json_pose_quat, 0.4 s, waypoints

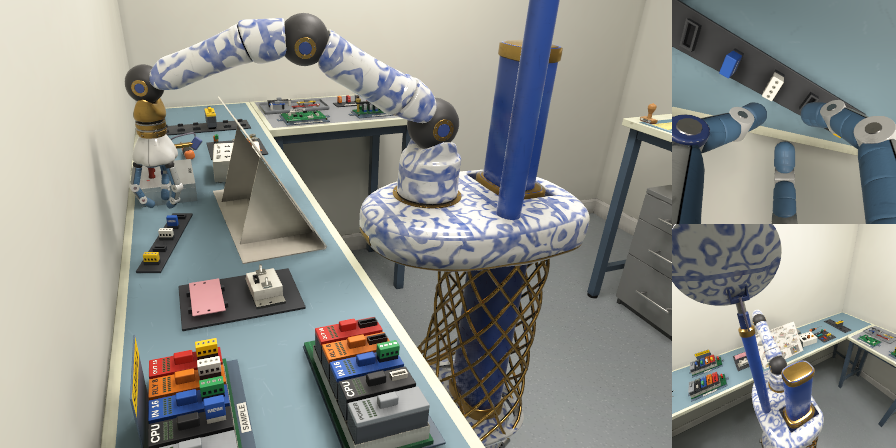R 652 -107 114, 1 -3 -100, 28 96 -3, 32, tips 0 -24 147, 21 12 147, -20 12 146. Base. Camera 605 1001 578, -27 -85 -45, -95 30 0
{"arm": {"position": [0.652, -0.107, 0.114], "rotation": [0.010, 0.143, 0.990, -0.015], "gripper": 0.032, "thumb": [0.000, -0.024, 0.147], "index": [0.021, 0.012, 0.147], "middle": [-0.020, 0.012, 0.146]}, "base": [0.000, 0.000, 0.000]}

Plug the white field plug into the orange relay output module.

{"arm": {"position": [0.658, -0.119, 0.059], "rotation": [-0.004, 0.146, 0.989, -0.013], "gripper": 0.031, "thumb": [0.000, -0.023, 0.146], "index": [0.020, 0.012, 0.146], "middle": [-0.020, 0.013, 0.146]}}
